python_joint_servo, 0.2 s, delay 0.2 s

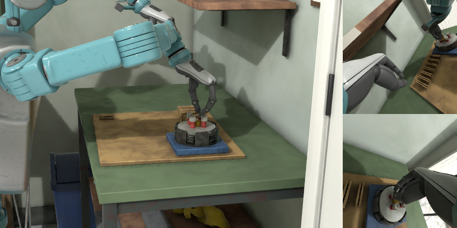R joints 134 44 -111 106 73 -96 110, 586 -288 116, 0 0 -100, 60 -80 0, 5, tips 15 37 125, 24 56 126, 6 56 124. L joints 144 26 -110 89 -73 44 -158, 622 25 236, 13 -12 -98, -73 66 -18, 1, tips 16 -35 124, 16 -59 125, 7 -43 74. Torso joints 141. Base. Camera -153 -1614 561, 42 86 -29, 90 -44 1
right.servo_j([2.346, 0.775, -1.944, 1.853, 1.281, -1.682, 1.928])
right.gripper.move(0.005)
right.move_thumb(0.015, 0.037, 0.125)
right.move_index(0.024, 0.056, 0.126)
right.move_middle(0.006, 0.056, 0.124)
left.servo_j([2.520, 0.449, -1.927, 1.549, -1.267, 0.765, -2.765])
left.gripper.move(0.001)
left.move_thumb(0.016, -0.035, 0.124)
left.move_index(0.016, -0.059, 0.125)
left.move_middle(0.007, -0.043, 0.074)
torso.move(0.141)
base.move(0.000, 0.000, 0.000)

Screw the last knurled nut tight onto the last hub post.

right.servo_j([2.340, 0.472, -2.101, 1.400, 1.698, -1.914, 2.569])
right.gripper.move(0.008)
right.move_thumb(0.015, 0.037, 0.124)
right.move_index(0.024, 0.056, 0.125)
right.move_middle(0.007, 0.061, 0.128)
left.servo_j([2.523, 0.445, -1.926, 1.542, -1.260, 0.769, -2.771])
left.move_thumb(0.016, -0.034, 0.124)
torso.move(0.138)
